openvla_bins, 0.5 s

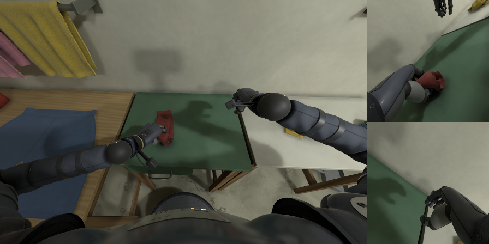R 228 -67 557, 1 36 93, 4 -93 36, 31, tips 15 24 124, 21 70 125, 4 70 125, -12 71 122, -27 73 110. L -100 75 588, 16 34 93, -48 85 -22, 7, tips 16 -43 122, 19 -65 125, 5 -63 125, -13 -59 122, -28 -60 110. Base. Head -3 54. Camera 1343, 0 -59 -81

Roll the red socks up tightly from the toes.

128 128 128 128 128 128 83 128 128 128 128 128 128 128 128 128 128 128 128 128 128 128 129 100 125 59 85 127 0 128 128 128 128 128 128 128 129 128 128 128 128 128 128 128 128 128 128 128 128
